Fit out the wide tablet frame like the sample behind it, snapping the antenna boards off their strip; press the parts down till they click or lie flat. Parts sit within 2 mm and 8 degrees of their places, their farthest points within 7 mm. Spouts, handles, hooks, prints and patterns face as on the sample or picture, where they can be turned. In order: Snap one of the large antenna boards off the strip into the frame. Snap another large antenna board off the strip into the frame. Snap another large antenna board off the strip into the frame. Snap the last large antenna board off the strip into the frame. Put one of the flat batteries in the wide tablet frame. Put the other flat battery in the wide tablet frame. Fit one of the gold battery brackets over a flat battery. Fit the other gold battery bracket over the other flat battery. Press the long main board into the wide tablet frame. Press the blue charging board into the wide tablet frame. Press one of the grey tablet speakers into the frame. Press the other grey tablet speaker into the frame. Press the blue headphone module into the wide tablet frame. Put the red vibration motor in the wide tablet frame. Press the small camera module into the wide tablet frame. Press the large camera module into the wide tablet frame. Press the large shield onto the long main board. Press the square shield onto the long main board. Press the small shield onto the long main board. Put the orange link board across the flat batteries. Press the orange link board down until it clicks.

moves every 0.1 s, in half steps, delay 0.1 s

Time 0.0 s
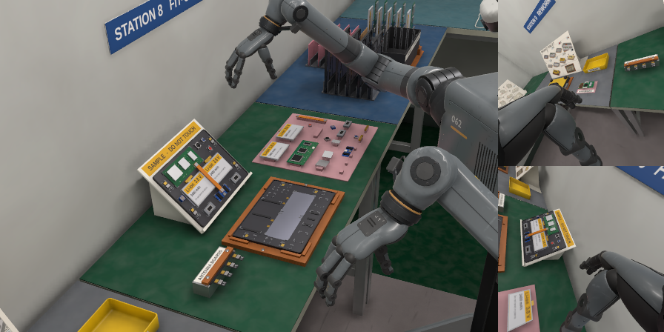C532 R497666623500600500405500470096t517487622i529606624m506607625r482607621e588673639 L535671429500600500595500530096t517513622i529394623m506393625r482393621e625670394

hold
R500494500 L500494500
R500482500e500482500 L500482500e500482500
R500466500e500466500 L500466500e502466501
R502454501e500454500 L502454501e500454500
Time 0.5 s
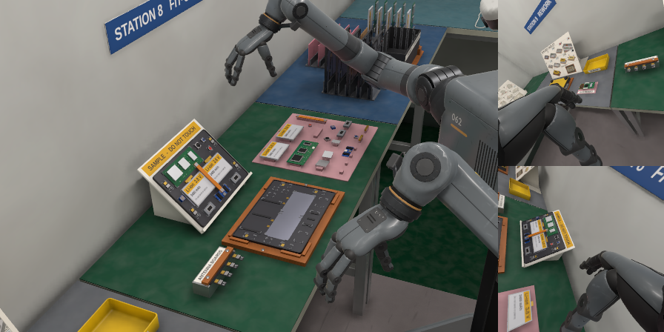C532 R496661623500600500405500470096t517487622i529606624m506607625r482607621e588668639 L535667429500600500595500530096t517513622i529394623m506393625r482393621e625666394

R502448501e497452501 L502448501e496452500
R500452500e497456501 L500452500e496456500
R498458499e498460499 L498458499e498462499
R500464500e500462500 L501464498e502464501
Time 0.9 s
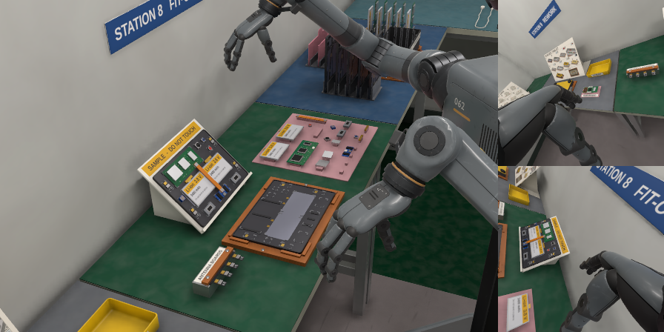C532 R497652623500600500405500470096t517487622i529606624m506607625r482607621e588661639 L535657429500600500595500530096t517513622i529394623m506393625r482393621e624658394

R500466500e503464499 L501466498e504462500
R502474501e504470500 L500474500e506466501
hold
R500498500
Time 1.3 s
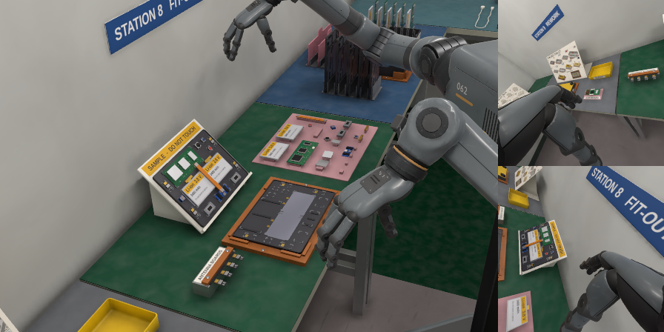C532 R497646623500600500405500470096t517487622i529606623m506607625r482607621e588653639 L535651429500600500595500530096t517513622i529394623m506393625r482393621e625650394

hold
hold
hold
B500500499
B502500490
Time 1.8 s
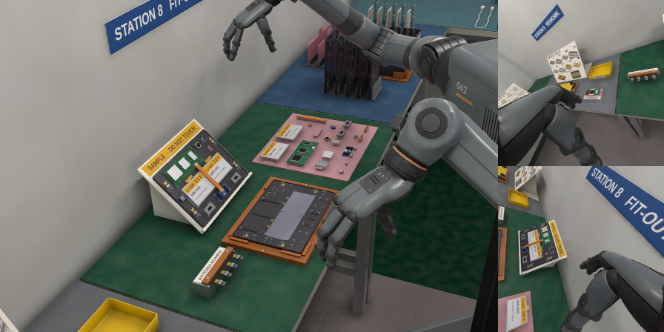C532 R497646623500600500405500470096t517487622i529606624m506607625r482607621e588653639 L535651429500600500595500530096t517513622i529394623m506393625r482393621e625650394

B505500474
R499500502 B508500456
L496500505 B510499443
R500502504 B512499436
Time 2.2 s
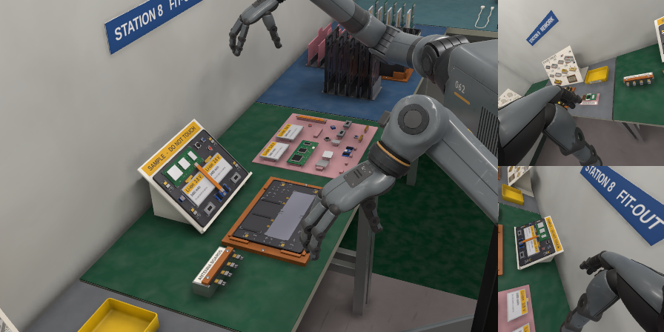C532 R502645632500600500403500477096t517487622i529606623m506607625r482607621e594653642 L527651436500600500597500523096t517513622i529394623m506393625r482393621e615650395

R503502503 B513499432
R502500501 B513499435
B512499440
B509499451
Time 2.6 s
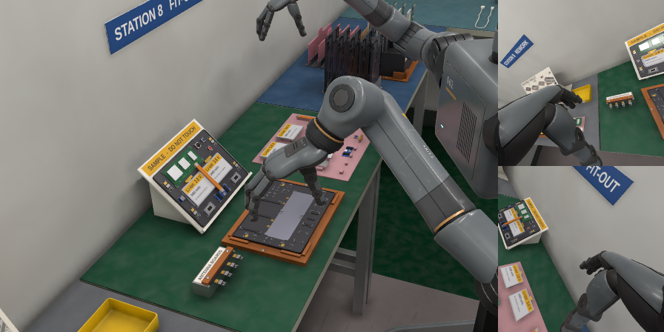C532 R522646657500600500400500497096t517487622i529606623m506607625r482607621e614653648 L506651460500600500600500503096t517513622i529394623m506393625r482393621e584650402

B506500466
R501498498 B504500483
R500498496 L504498495 B499500491
R496498494 B492500483
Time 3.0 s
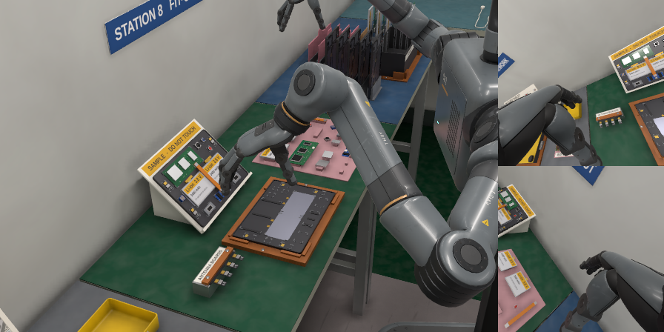C532 R535646670500600500400500508096t517487622i529606623m506607625r482607621e625653649 L497651476500600500600500492096t517513622i529394623m506393625r482393621e567650409

R501498498 B485500464
R509498504 L505496504 B480501446
R510500507 B477501437
R507500503 B476501438
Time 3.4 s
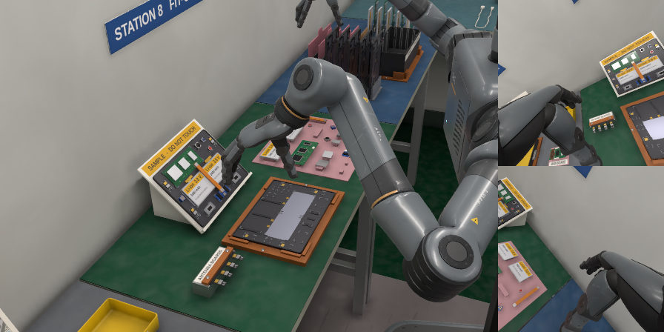C532 R553646677501600500401501517096t517487622i529606623m506607625r482607621e642653649 L499651486500600500599500483096t517513622i529394623m506393625r482393621e563650414

L501500498 B479501446
B483501459
R495498498 B491500478
L496502498
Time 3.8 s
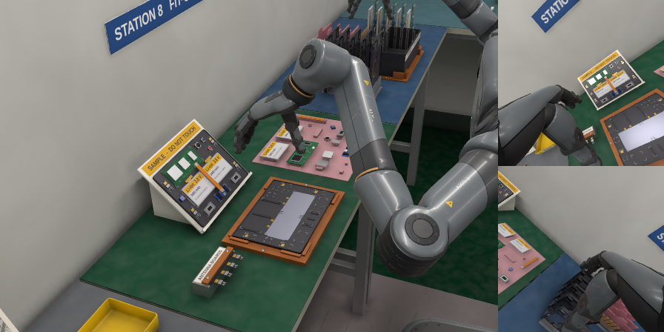C532 R591645686500600500406500533096t517487622i529606623m506607625r482607621e673653644 L505651508500600500594500467096t517513622i529394623m506393625r482393621e555650426

R489502500
L495504498
hold
hold
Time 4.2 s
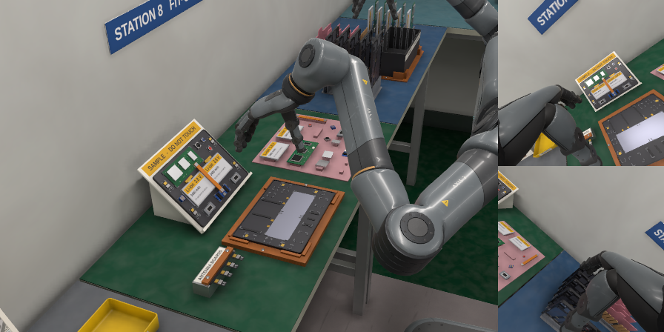C532 R591646687500600500406500534096t517487622i529606623m506607625r482607621e674653644 L504651509500600500594500466096t517513622i529394623m506393625r482393621e555650426

hold
hold
hold
hold
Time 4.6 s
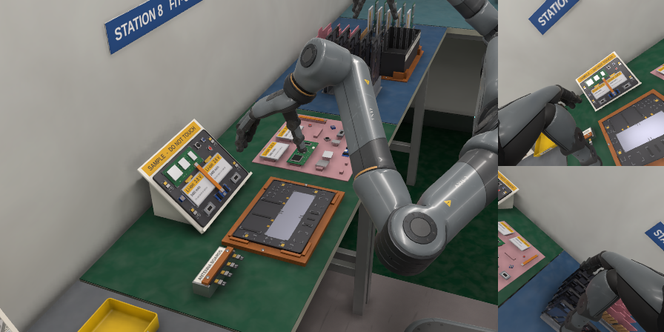C532 R591646687500600500406500534096t517487622i529606623m506607625r482607621e674653644 L505651509500600500594500466096t517513622i529394623m506393625r482393621e556650426

hold
Lm500501500
Lm500515500r501508501
Lm500547486r503537497
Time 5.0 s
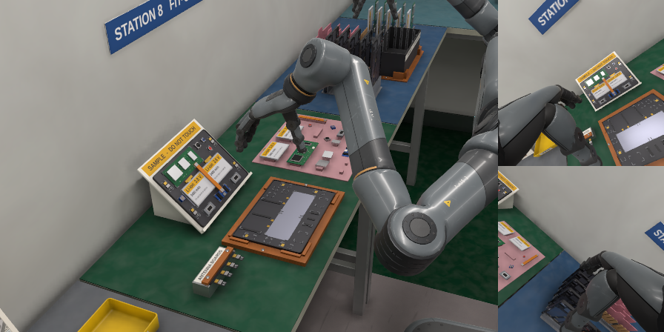C532 R592646686500600500406500534096t517487622i529606623m506607625r482607621e674653644 L505651509500600500594500466096t517513622i529394623m506393625r482393621e555650426

Li500501500m500556466r505563472
Lm500544454r504557453
Lm500520463r502530451
hold
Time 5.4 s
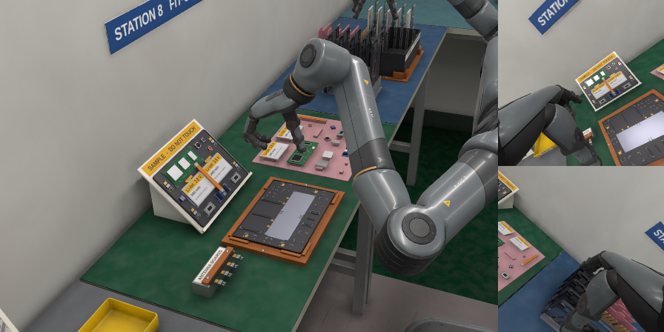C532 R592646686500600500406500534096t517487622i529606623m506607625r482607621e674653644 L505651509500600500594500466072t517513622i529395624m506453587r487458587e555650426

hold
Lr500500496
Rm500499500
Rm500485500r501492501
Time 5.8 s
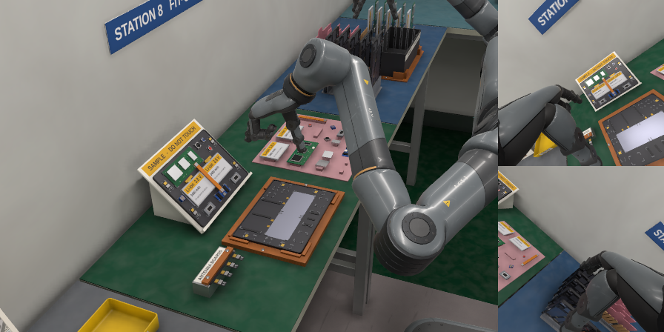C532 R592646687500600500406500534096t517487622i529606623m506607625r482607621e674653644 L505651509500600500594500466071t517513622i529395624m506456575r487460567e555650426

R498500499m500453486r503463497 L501500498
R500500500i500499500m500444466r505437472 L500500500
Rm500455454r504445451
Rm500480463r502470454
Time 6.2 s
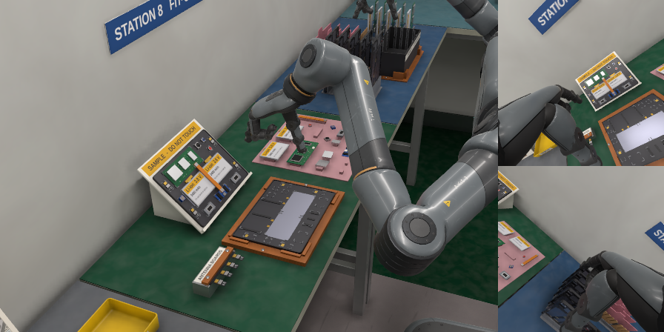C532 R592646686500600500406500534076t517487622i529605624m506555603r486556609e674653644 L505651509500600500594500466071t517513622i529395624m506456575r487460567e555650426

Rr500493473
hold
Rr500500494
R494504493t500505502i499490502 L499504497
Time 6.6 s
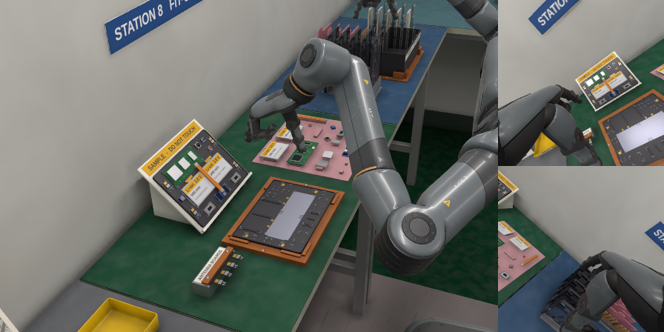C532 R592646687500600500406500534071t517487622i529605624m506544576r487540571e674653644 L505651509500600500594500466071t517513622i529395624m506456575r487460567e555650426

R485510485t500511502i498484502 L497510497
R472520470500492500500i499485501 L493518492500504500500t500495502i499510502
R456532452500480500500t500510501i499489500 L487530490500510500500t500489502i499516500
R443542437500472500500t500511500i500497500 L482540486500524500500i499515498
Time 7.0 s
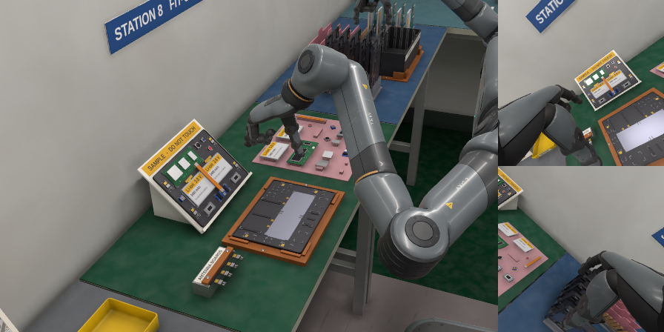C532 R587649682500600500405500530053t517497624i527589625m506544575r487540567e674654643 L504654508500600500593500464066t517511623i528400625m506456575r487460567e557651425

R433548429500466500500t500510500i500496500 L480550482500542500500t500490500i499512492
R429552424500462500500t500501500i500496500m500500499r500500499 L478556477500554500500t500491496i499511486
R429552424499460502500t500499500i500499500r500500499 L476562476502558501500t500489491i499511487
R430552425499460502500t500499500r500501500 L473566477502558501500t500487486i499511492
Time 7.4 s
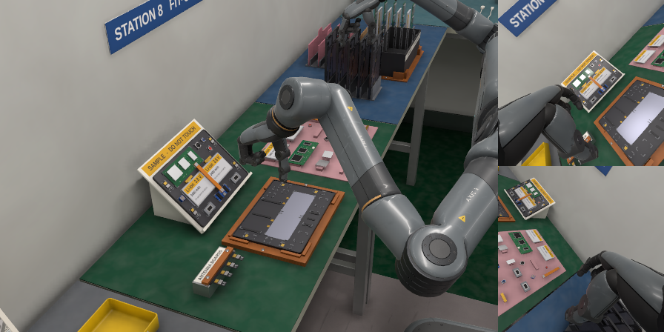C532 R572660666501600500400501504043t517505624i527584625m506544575r487540566e670656644 L499666504500600500576500435042t517497622i527420614m506456575r487460567e563657421

R430552427499462502500t500505500i500497500r500500499 L473566477500558500500t500489487i499511497
R430552427499462502500t500499500i500499500r500500501 L473566477500558500500t500490491i499511499
R430552427500462500500t500502500 L473566477500560500500t500490496i499512499
R437548435500464500500t500499500i500499500r500500501 L475564478499560502500t500490499i500505500
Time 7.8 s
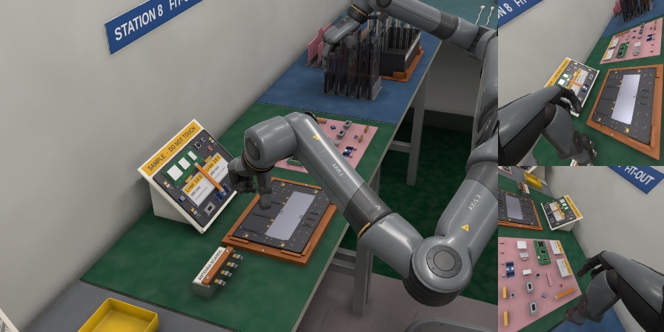C532 R557672649501600500403501474041t517506624i527583625m506544574r487540566e662657646 L493681498501600500541500409022t517483608i526433609m506456575r487460567e566662421

R447542443499466502500t500504500i500495500m500500499r500500499 L475564478501558503500t500489500i500505500
R463534460499474502500t500501500i500501500m500500501r500500499 L476558480502558501500t500492500
R478526477t500498500i500502500m500500501r500499500 L480552482500558500500t500496500i500501500
R490518489t500500499m500500501r500500501 L482546486499552502500t500503499i500503499m500500499r500500499
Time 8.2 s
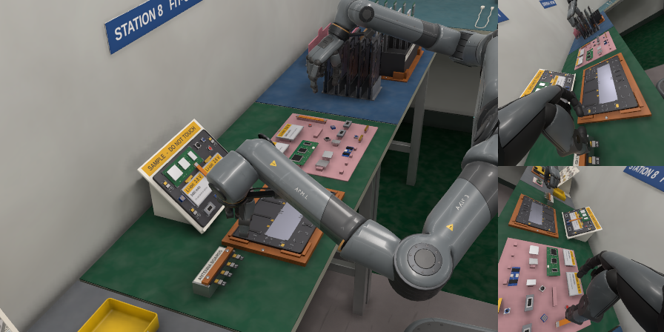C532 R547680638501600500411501454039t517508624i527582625m506544575r487540566e651660646 L488694494501600501497501400007t517471608i525439609m506456575r487460567e561665427

R497508497499500502500 L486538487499542502500t500503500i500500501
L491528491499528502500t500498500i500500501
Rt500501500 L494522493i500499500
L497514497500502500500t500496500r500500501
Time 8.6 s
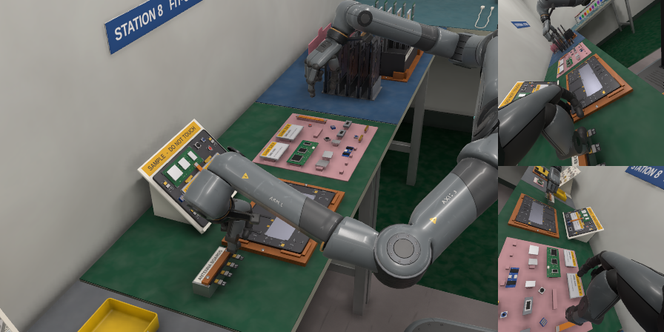C532 R546682637500600500411500454040t517508623i527584625m506544575r487540567e650661646 L485702491500600500470500404007t517472608i525439609m506456574r487460566e555666435

L499508497t500500499i500502499r500499500
R500500500 Lt500499500i500500501r500500501
Lt500499500i500501500r500500499
L501498498t501496499i500503499m500500498r500500498
Lt500499500i500499500m500500501r500500501
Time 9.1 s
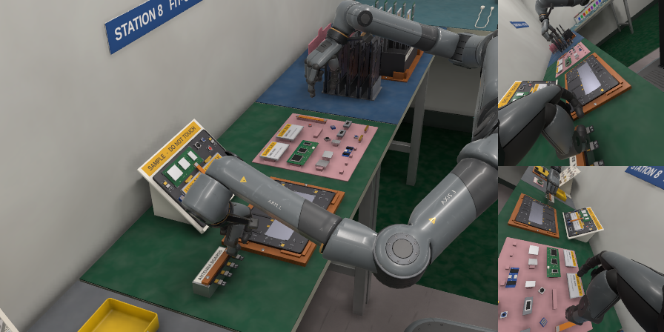C532 R546682637500600500411500454040t517508624i527584625m506544575r487540567e650661646 L485704491500600500470500405005t517469608i525440609m506456574r487460567e555666435

L500500500m500500501r500500501
L500498500
hold
L501498498
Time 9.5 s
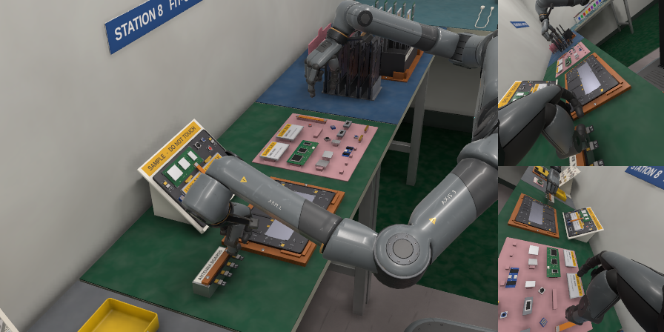C532 R546682637500600500411500454040t517508624i527584625m506544575r487540567e650661646 L485703491500600500470500404004t518468607i525439609m506456575r487460567e555666435

hold
hold
L499510497
L499520493
